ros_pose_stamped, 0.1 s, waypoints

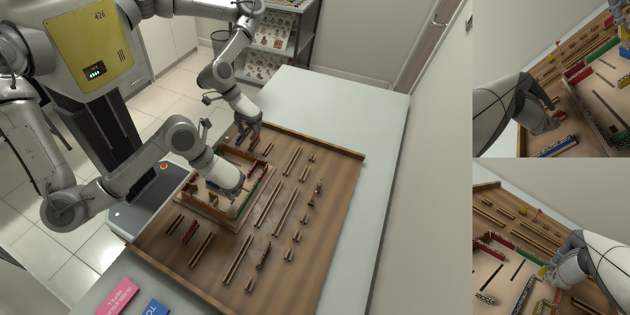R 637 -98 98, -5 12 -99, 100 1 -5, 0, tips 17 41 134, 18 58 136, 7 49 68, -11 47 61. L 563 135 80, 1 1 -100, -100 -2 -1, 6, tips 16 -34 134, 17 -67 135, 7 -47 80, -11 -44 71. Base. Camera 865 -426 698, -35 55 -76, 86 50 -3
right_pose: {position: {x: 0.6372, y: -0.0981, z: 0.0978}, orientation: {x: -0.704, y: -0.707, z: -0.026, w: 0.062}}
right_gripper: {position: 0.0000}
right_thumb: {thumb_x: 0.0170, thumb_y: 0.0412, thumb_z: 0.1341}
right_index: {index_x: 0.0176, index_y: 0.0577, index_z: 0.1357}
right_middle: {middle_x: 0.0070, middle_y: 0.0487, middle_z: 0.0677}
right_ring: {ring_x: -0.0110, ring_y: 0.0465, ring_z: 0.0606}
left_pose: {position: {x: 0.5631, y: 0.1348, z: 0.0800}, orientation: {x: -0.715, y: 0.700, z: -0.003, w: 0.007}}
left_gripper: {position: 0.0064}
left_thumb: {thumb_x: 0.0159, thumb_y: -0.0343, thumb_z: 0.1343}
left_index: {index_x: 0.0172, index_y: -0.0668, index_z: 0.1351}
left_middle: {middle_x: 0.0069, middle_y: -0.0470, middle_z: 0.0798}
left_ring: {ring_x: -0.0110, ring_y: -0.0437, ring_z: 0.0711}
base: {forward: 0.0000, left: 0.0000, turn_left: 0.000}

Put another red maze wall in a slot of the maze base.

right_pose: {position: {x: 0.6374, y: -0.0984, z: 0.0976}, orientation: {x: -0.704, y: -0.707, z: -0.026, w: 0.063}}
right_gripper: {position: 0.0004}
right_thumb: {thumb_x: 0.0177, thumb_y: 0.0537, thumb_z: 0.1298}
right_index: {index_x: 0.0196, index_y: 0.0448, index_z: 0.1310}
right_middle: {middle_x: 0.0069, middle_y: 0.0478, middle_z: 0.0682}
right_ring: {ring_x: -0.0110, ring_y: 0.0466, ring_z: 0.0606}
left_pose: {position: {x: 0.5778, y: 0.1608, z: 0.0752}, orientation: {x: -0.710, y: 0.704, z: -0.002, w: -0.002}}
left_gripper: {position: 0.0066}
left_thumb: {thumb_x: 0.0161, thumb_y: -0.0340, thumb_z: 0.1344}
left_index: {index_x: 0.0170, index_y: -0.0662, index_z: 0.1356}
left_middle: {middle_x: 0.0068, middle_y: -0.0470, middle_z: 0.0790}
left_ring: {ring_x: -0.0110, ring_y: -0.0438, ring_z: 0.0703}
base: {forward: 0.0002, left: 0.0000, turn_left: 0.001}
